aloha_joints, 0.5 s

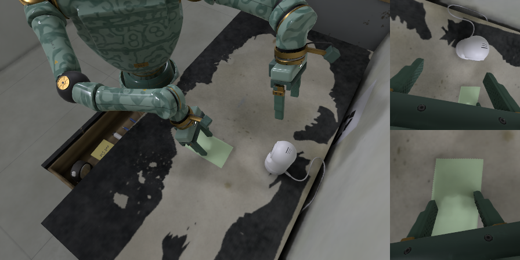R joints 87 -9 -75 65 -142 80 -16, 589 184 774, 22 44 -87, 90 -44 1, 60. L joints 87 59 -42 100 115 -133 -58, 602 400 943, 37 9 -93, 68 -71 20, 99. Torso joints 159. Camera 940 111 1464, -51 6 -86, 18 98 -4
[1.519, 1.027, -0.734, 1.742, 2.014, -2.320, -1.006, 0.90, 1.526, -0.150, -1.317, 1.139, -2.482, 1.391, -0.284, 0.55, 0.159]

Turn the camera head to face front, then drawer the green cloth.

[1.519, 1.026, -0.734, 1.740, 2.013, -2.319, -1.007, 0.90, 1.508, -0.155, -1.324, 1.121, -2.485, 1.368, -0.285, 0.55, 0.159]
